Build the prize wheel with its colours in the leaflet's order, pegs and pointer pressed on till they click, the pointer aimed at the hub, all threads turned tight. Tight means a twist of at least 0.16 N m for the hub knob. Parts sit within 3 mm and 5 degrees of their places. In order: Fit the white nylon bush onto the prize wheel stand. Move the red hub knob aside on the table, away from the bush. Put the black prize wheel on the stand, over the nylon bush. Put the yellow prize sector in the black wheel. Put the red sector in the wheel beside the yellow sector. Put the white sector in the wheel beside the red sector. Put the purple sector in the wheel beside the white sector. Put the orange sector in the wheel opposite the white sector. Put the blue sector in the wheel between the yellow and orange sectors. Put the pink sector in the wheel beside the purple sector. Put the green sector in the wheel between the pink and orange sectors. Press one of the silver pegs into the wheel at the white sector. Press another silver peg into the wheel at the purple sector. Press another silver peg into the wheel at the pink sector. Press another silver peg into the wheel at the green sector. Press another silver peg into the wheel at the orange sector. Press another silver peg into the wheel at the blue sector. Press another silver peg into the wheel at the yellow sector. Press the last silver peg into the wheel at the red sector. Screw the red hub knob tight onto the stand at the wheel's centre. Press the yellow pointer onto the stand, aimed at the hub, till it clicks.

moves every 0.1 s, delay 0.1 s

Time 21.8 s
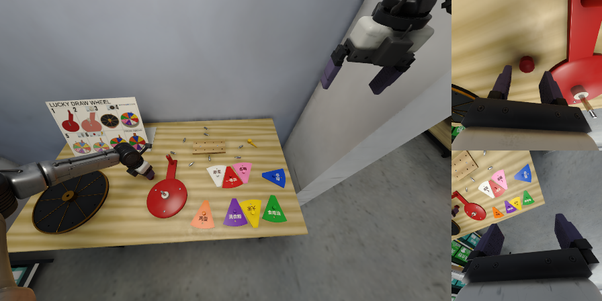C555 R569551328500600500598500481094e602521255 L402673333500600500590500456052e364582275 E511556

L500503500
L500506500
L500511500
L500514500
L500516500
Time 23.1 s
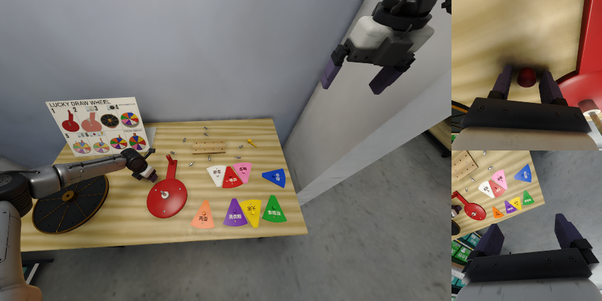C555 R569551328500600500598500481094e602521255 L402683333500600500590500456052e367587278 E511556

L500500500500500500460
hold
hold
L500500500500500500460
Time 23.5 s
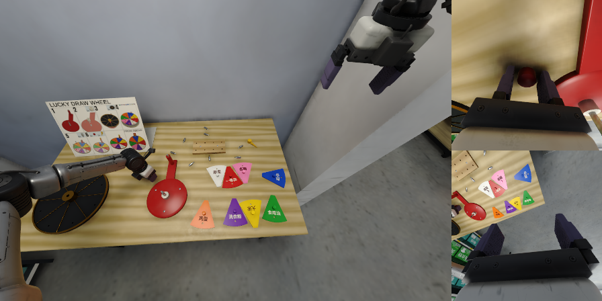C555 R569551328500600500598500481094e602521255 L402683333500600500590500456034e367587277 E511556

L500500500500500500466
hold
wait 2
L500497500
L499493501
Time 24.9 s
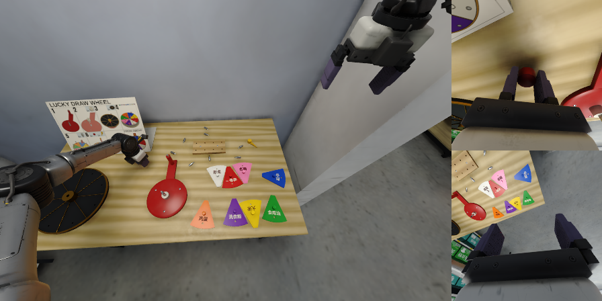C555 R569551328500600500598500481094e602521255 L388679354501600500590499456031e376591285 E511556

L496503507
hold
hold
hold
hold
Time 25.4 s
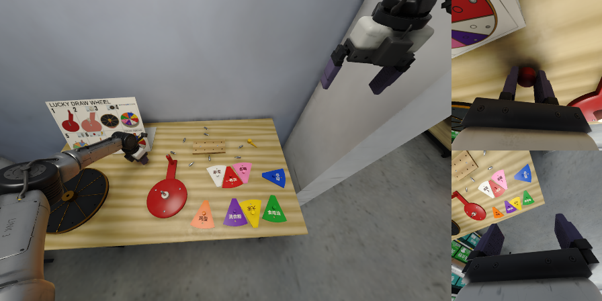C555 R569551328500600500598500481094e602521255 L387680356500600500590500456031e378591287 E511556

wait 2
L500503500
L500505500
L500506500
L500505500
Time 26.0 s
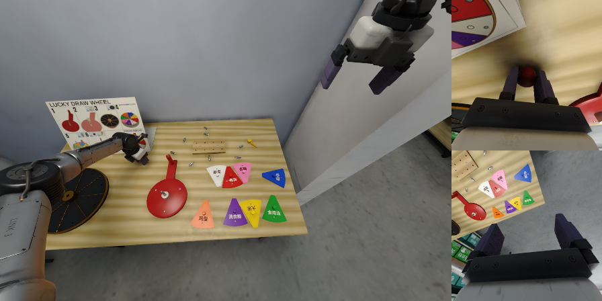C555 R569551328500600500598500481094e602521255 L387682356500600500590500456031e379592287 E511556

L500504500
hold
L500500500
hold
L500500500500500500521
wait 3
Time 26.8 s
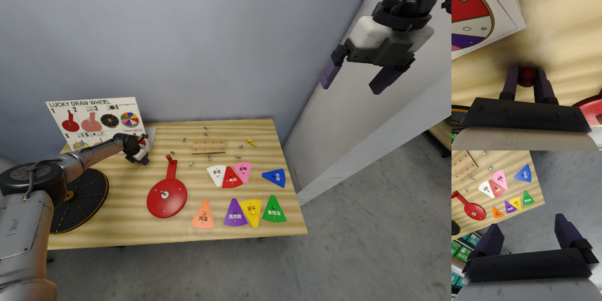C555 R569551328500600500598500481094e602521255 L387683356500600500590500456031e379593287 E511556

hold
hold
hold
hold
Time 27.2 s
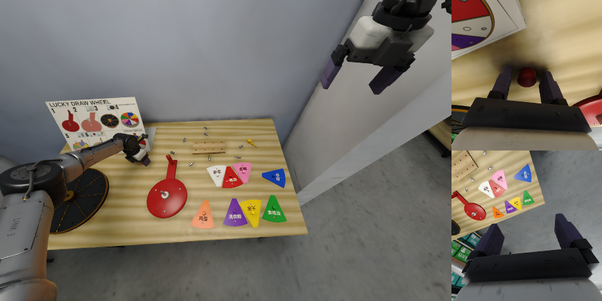C555 R569551328500600500598500481094e602521255 L387683356500600500590500456052e379593287 E511556

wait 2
L500497500
L499492499
L493488495500503500500
L484486489500507500522
L470487480500512500500
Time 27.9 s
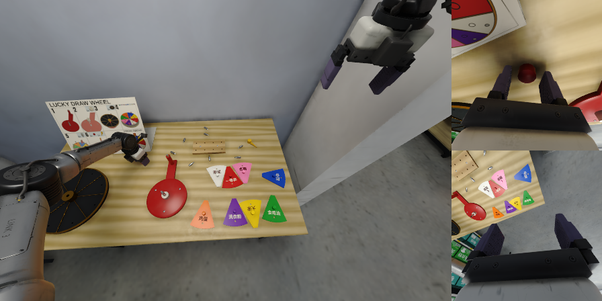C555 R569551328500600500598500481094e602521255 L385679355500600500588500453052e375590284 E511556

L459489472500516500500
L452491467500520500500
L450493465500522500500
L449493464499522500500
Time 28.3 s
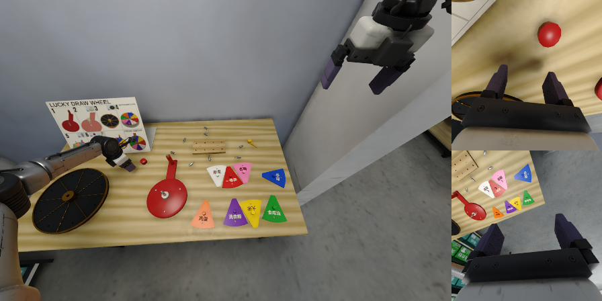C555 R569551328500600500598500481094e602521255 L367675343500600500574500432074e362585271 E511556

L448493464499521500500
L448493464500522500500
L448493464500522500500
L448493464500522500500
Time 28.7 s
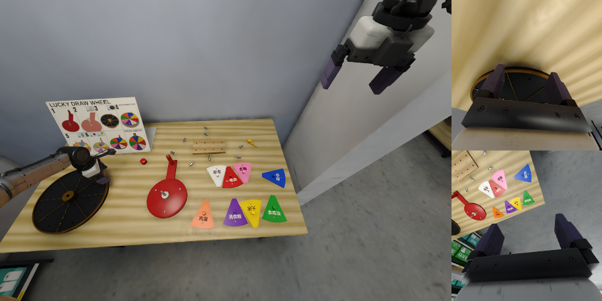C555 R569551328500600500598500481094e602521255 L345672327500600500548500412074e353582257 E511556

L448493464500522500500
L451493466500521500500
L456494469500519500500
L466496476500515501500
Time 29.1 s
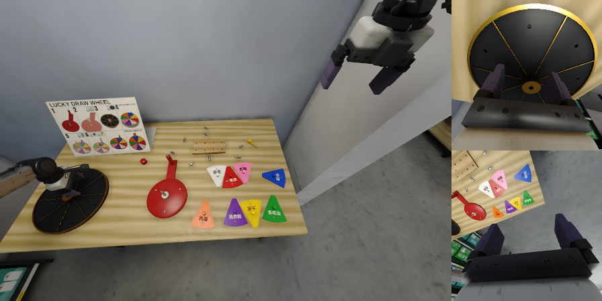C555 R569551328500600500598500481094e602521255 L324669313500600500519500402074e348579247 E511556

L477497484500510501500
L489499493
hold
hold
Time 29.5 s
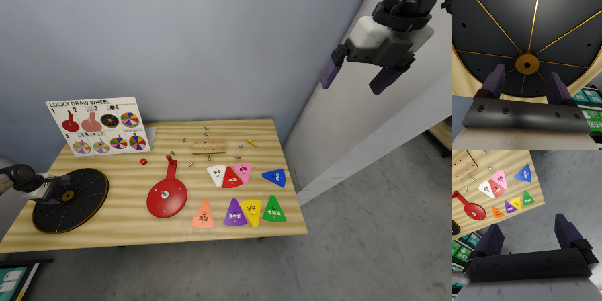C555 R569551328500600500598500481094e602521255 L315668307500600500507500400074e347578245 E511556

L501500500
hold
hold
hold
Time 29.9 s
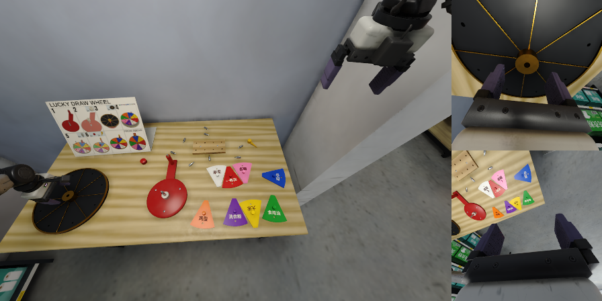C555 R569551328500600500598500481094e602521255 L315668307500600500507500400074e347578245 E511556

L501504500
L502509500
L502515500
L502519500
L502521500e505509513
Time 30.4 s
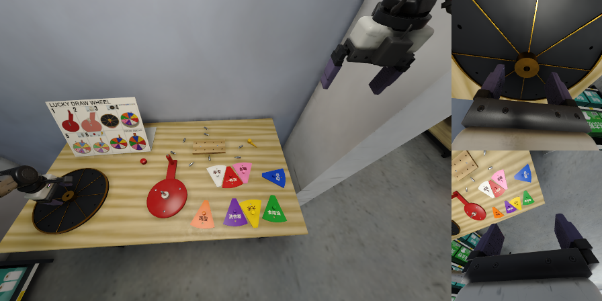C555 R569551328500600500598500481094e602521255 L316672307500600500507500400074e349581248 E511556

L501519500e505509513
L500514501e505506509
L499510500
hold
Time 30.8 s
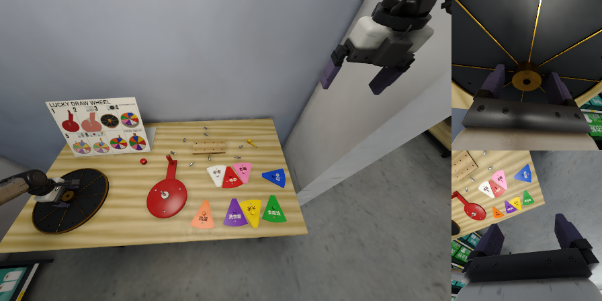C555 R569551328500600500598500481094e602520255 L316680307500600500507500400074e351584252 E511556

L500501500
hold
L500500500500500500460
L500500500500500500460
L500500500500500500460
hold
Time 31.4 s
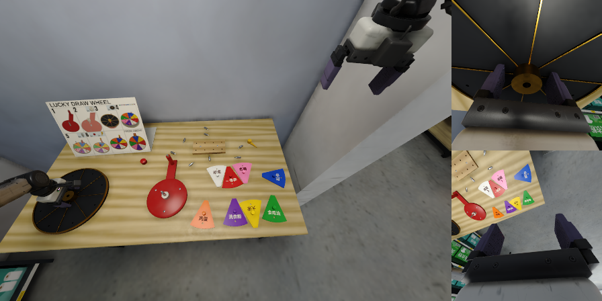C555 R569551328500600500598500481094e602521255 L316680307500600500507500400074e351584252 E511556

L500500500500500500460
L500500500500500500460
L500500500500500500460
L500500500500500500490
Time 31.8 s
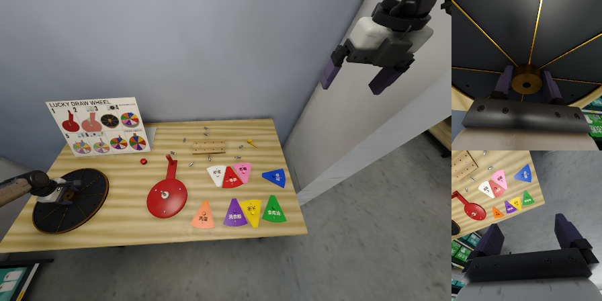C555 R569551328500600500598500481094e602521255 L316680307500600500507500400047e351584252 E511556

L500500500500500500490
L500500500500500500490
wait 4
L500497500
L500492500
L501485500
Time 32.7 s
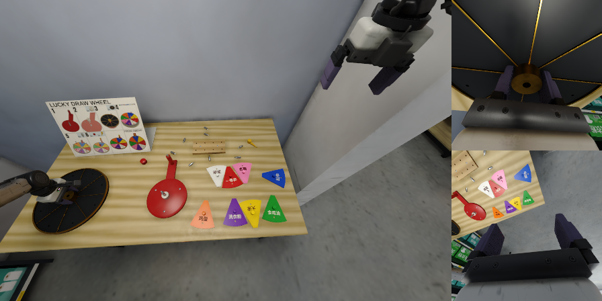C555 R569551328500600500598500481094e602521255 L317680307500600500507500400047e350583252 E511556

L503478501
L512474501500499500500
L522475501500498499500
L532478501500497499500
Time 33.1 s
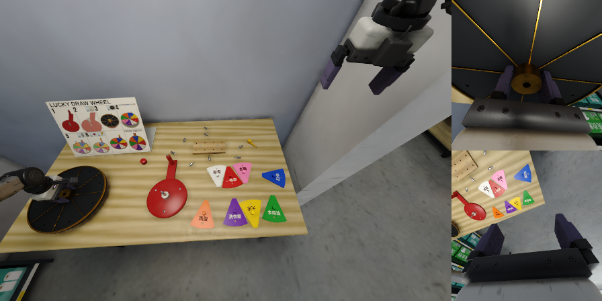C555 R569551328500600500598500481094e602521255 L322670307499600500509500400047e347577245 E511556

L539481501500496499500
L543482501500496500500
L545484501500497500500
L545486501500497499500
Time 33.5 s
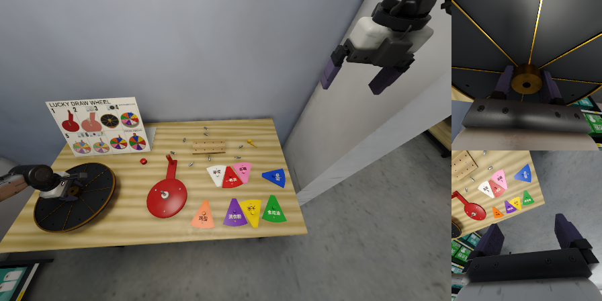C555 R569551328500600500598500481094e602521255 L339663307499600500514500401047e345573238 E511556

L545487501500497499500
L545487501500497499500
L545488501500496499500
L546489501500496499500
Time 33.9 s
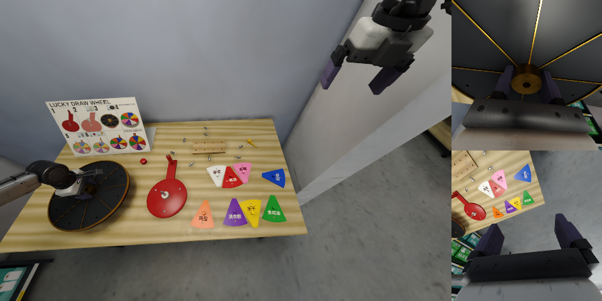C555 R569551328500600500598500481094e602521255 L358659307499600500520500402047e345572237 E511556

L546490501500497500500
L546491501500497500500
L546491501500497499500
L545491501500497499500
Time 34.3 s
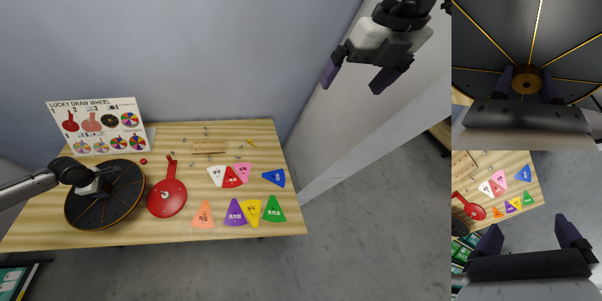C555 R569551328500600500598500481094e602521255 L378655307499600500525500403047e346574241 E511556

L545492501500497500500
L546493501500497500500
L547494501500497499500e508505524
L546495501500496499500e511505527
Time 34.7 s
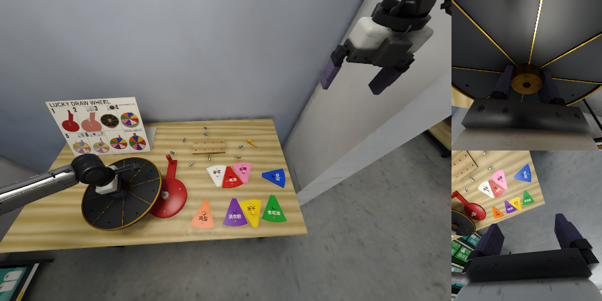C555 R569551328500600500598500481094e602521255 L398653307500600500531500405047e349576249 E511556

L546495502500497500500e513507529
L546498501500497500500e515509530
L546500500500497499500e517507531
L541502500500497499500
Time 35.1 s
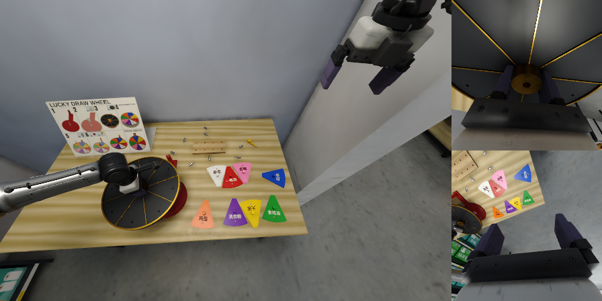C555 R569551328500600500598500481094e602520255 L418653307500600500536500407047e355579262 E511556

L536503501500498500500
L525504501500499500500
L514504500
L504502500
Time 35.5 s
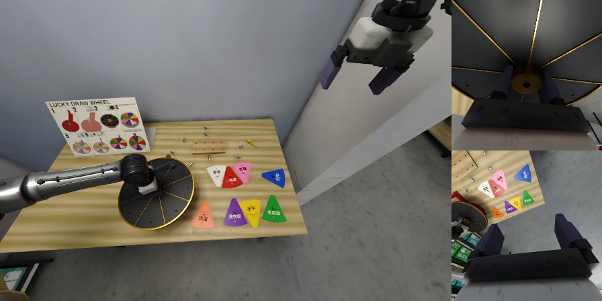C555 R569551328500600500598500481094e602521255 L429655307500600500538500408047e361583270 E511556

hold
L500498501500499500500
hold
hold
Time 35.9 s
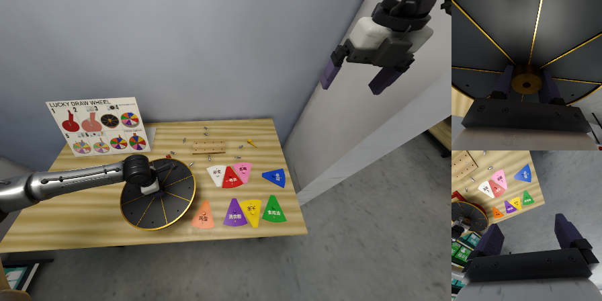C555 R569551328500600500598500481094e602521255 L429655307500600500539500408047e361583271 E511556

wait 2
L500499500
L500501500
L499503501
L499504501
L500503500
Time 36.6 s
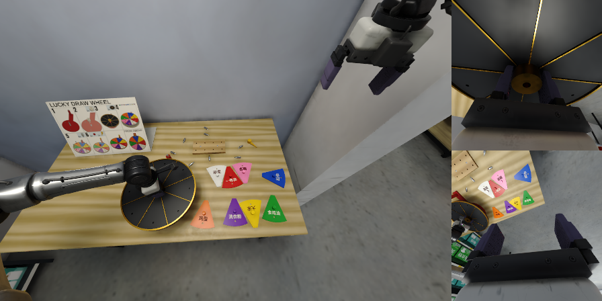C555 R569551328500600500598500481094e602521255 L429657307500600500539500408047e361583271 E511556

L500503500
L500503500
L500503500
L500503501
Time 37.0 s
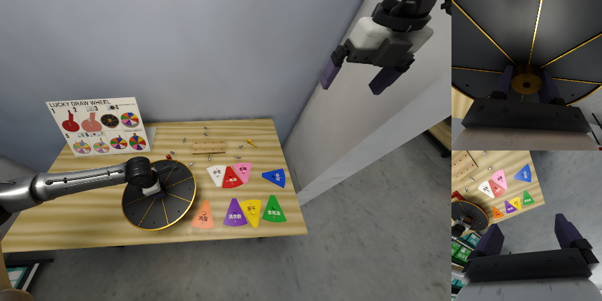C555 R569551328500600500598500481094e602521255 L429659307500600500539500408047e362584271 E511556

L500504501
L499504501
L499503500
L500503500
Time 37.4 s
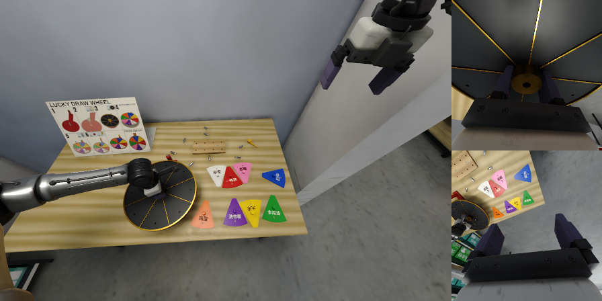C555 R569551328500600500598500481094e602521255 L429662307500600500539500408047e362585271 E511556

L500504500
hold
L499500500
hold
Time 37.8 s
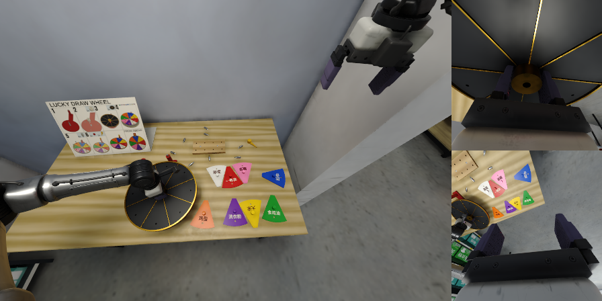C555 R569551328500600500598500481094e602521255 L429663307500600500539500408047e362586272 E511556

L499498501
hold
L499501501
L499506500
L499511500
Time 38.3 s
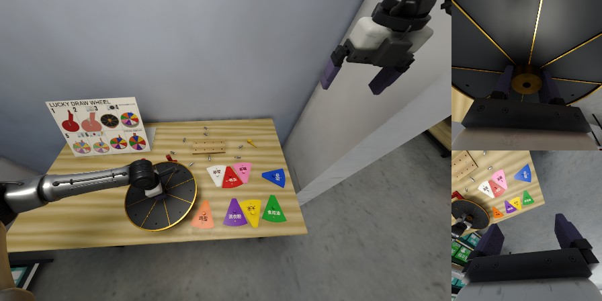C556 R569551328500600500598500481094e602521255 L429664307500600500539500408047e363587272 E511556

L499514501
L499512500
L499508500
L499503501
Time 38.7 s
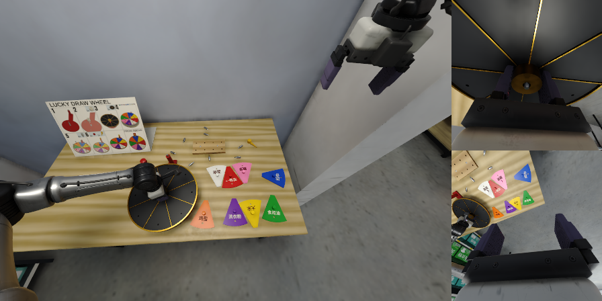C556 R569551328500600500598500481094e602521255 L429670307500600500539500408047e364589273 E511556

hold
hold
L499498500
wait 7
L499500500500500500517
hold
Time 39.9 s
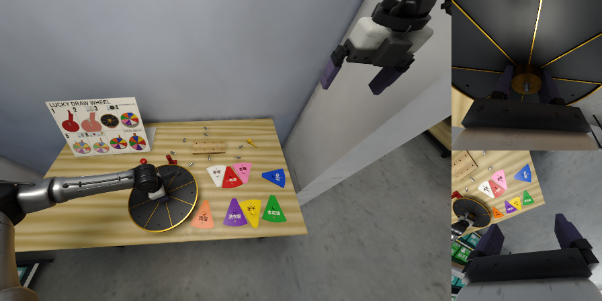C555 R569551328500600500598500481094e602521255 L429671307500600500539500408047e364589273 E511556

hold
L500500500
hold
hold
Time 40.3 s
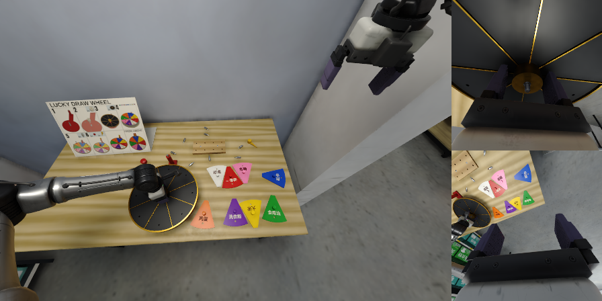C555 R569551328500600500598500481094e602521255 L429671307500600500539500408064e364589273 E511556

hold
hold
L500496500
L501491500500501500500
L505483499500503500500
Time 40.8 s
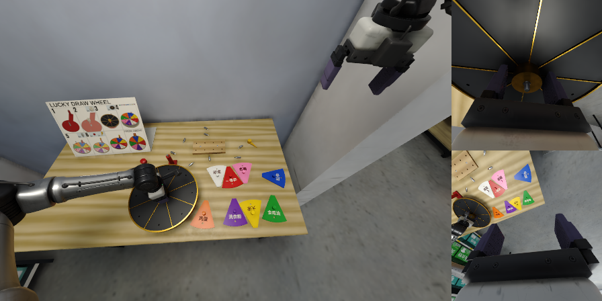C555 R569551328500600500598500481094e602521255 L429669307500600500538500408064e364589273 E511556

L513477498500506500470
L527475495500511500500
L541477493500516500500
L552483491500519500500
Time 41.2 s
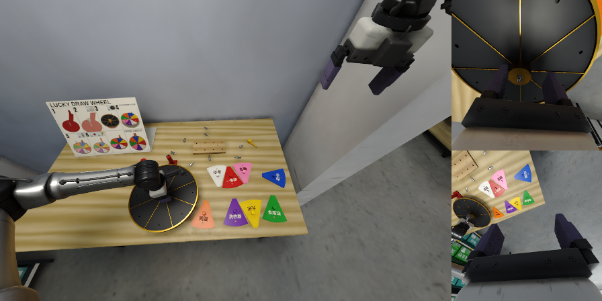C555 R569551328500600500598500481094e602521255 L440659305500600500524500403062e367587277 E511556

L558489490499520500500e539505537
L561494489500521500500
L560497489500521500500
L560501488500521500500
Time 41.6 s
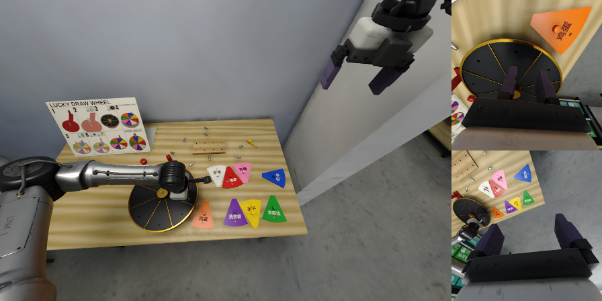C555 R569551328500600500598500481094e602521255 L465656300500600500493500400034e386591292 E511556

L561503489500521500500
L561505489500522500500e560508525
L560507489500522499500e561507520
L560509489500521499500
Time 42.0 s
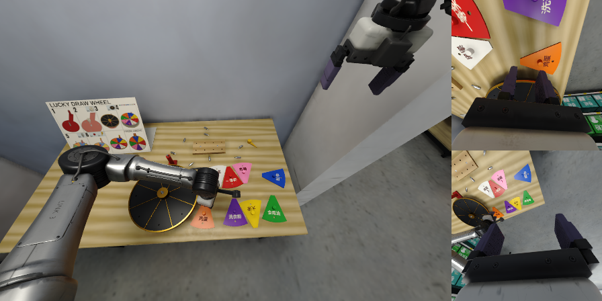C555 R569551328500600500598500481094e602521255 L491658296500600500462500407034e411595303 E511556

L559512488500521500500
L559515488500521500500
L557518490500521499500
L552521491500520499500
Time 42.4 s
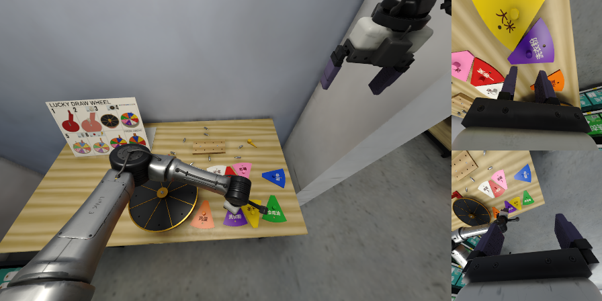C555 R569551328500600500598500481094e602521255 L516664291500600500436500424034e437600305 E511556

L545523492500518499500
L532521494500513500500
L519516496500509500500
L508509499
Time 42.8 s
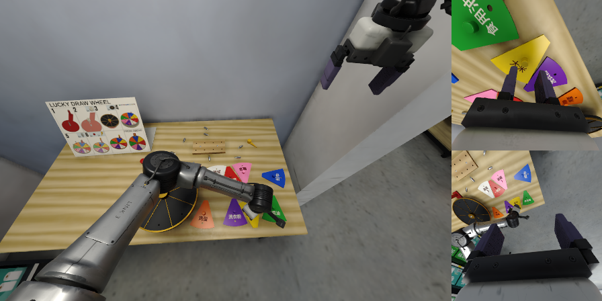C555 R569551328500600500598500481094e602521255 L531673288499600500421499439034e453605302 E511556

hold
hold
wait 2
L499502500
L499505500e501499500
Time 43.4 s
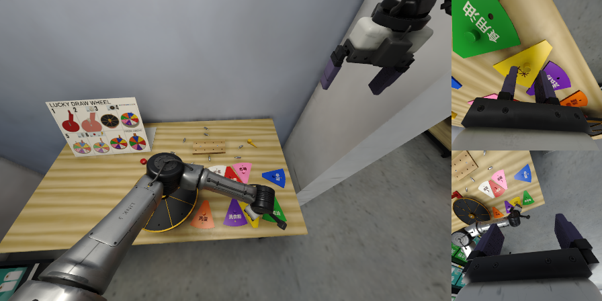C555 R569551328500600500598500481094e602521255 L531674288500600500421500439034e453606301 E511556

L499510501500501500500
L500513501
L499515500
L499515500
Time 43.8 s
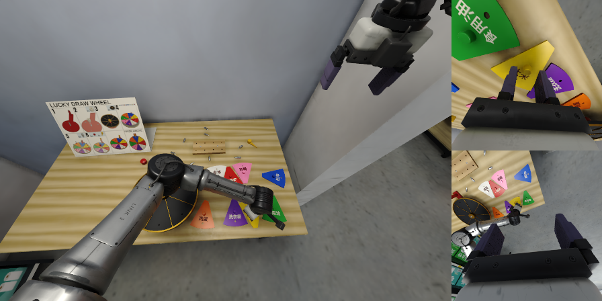C555 R569551328500600500598500481094e602521255 L531678288500600500420500440034e454608300 E511556

L499512500
L500507500
L500503500
hold
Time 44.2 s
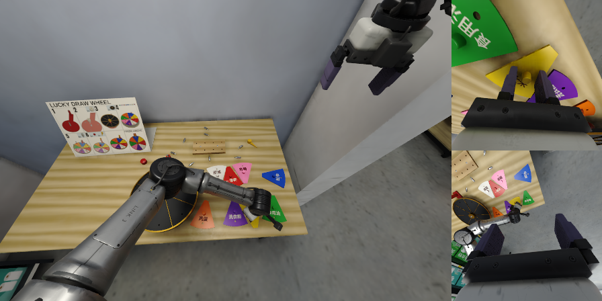C555 R569551328500600500598500481094e602521255 L530683288500600500420500440034e454609299 E511556

L500500500500500500475
hold
hold
hold
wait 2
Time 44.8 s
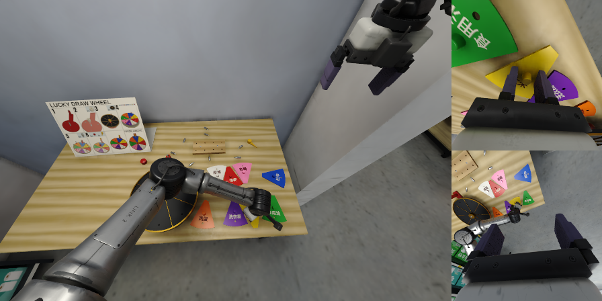C555 R569551328500600500598500481094e602521255 L530683288500600500420500440023e454609299 E511556

hold
hold
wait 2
L500498501
L498494501
